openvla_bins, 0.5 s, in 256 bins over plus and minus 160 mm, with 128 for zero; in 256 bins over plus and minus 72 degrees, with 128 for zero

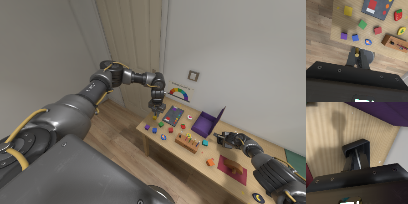R 563 308 827, 27 34 90, 19 -94 30, 17. L 27 95 752, 0 71 70, 87 35 -35, 12. Base. Camera 828, 0 -71 -70

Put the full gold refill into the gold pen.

120 109 104 130 129 133 41 128 128 128 128 128 128 17 128 128 128
